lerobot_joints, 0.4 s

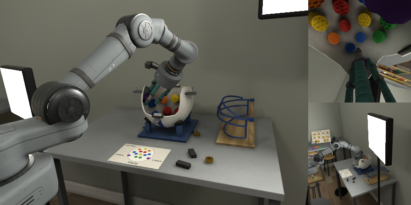R joints 29 -5 50 68 25 83 -31, 710 -77 156, 29 64 -71, -49 -54 -69, 47. Torso joints 671. Base. Camera -196 -488 437, 88 38 -29, 38 -92 -7
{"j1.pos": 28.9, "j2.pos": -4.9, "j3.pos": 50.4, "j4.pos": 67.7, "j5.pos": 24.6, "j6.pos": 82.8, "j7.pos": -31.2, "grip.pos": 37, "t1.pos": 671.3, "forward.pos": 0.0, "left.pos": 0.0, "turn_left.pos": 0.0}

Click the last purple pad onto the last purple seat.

{"j1.pos": 27.6, "j2.pos": -5.8, "j3.pos": 49.7, "j4.pos": 69.9, "j5.pos": 25.8, "j6.pos": 82.5, "j7.pos": -31.4, "grip.pos": 29, "t1.pos": 671.1, "forward.pos": 0.0, "left.pos": -0.3, "turn_left.pos": -0.1}
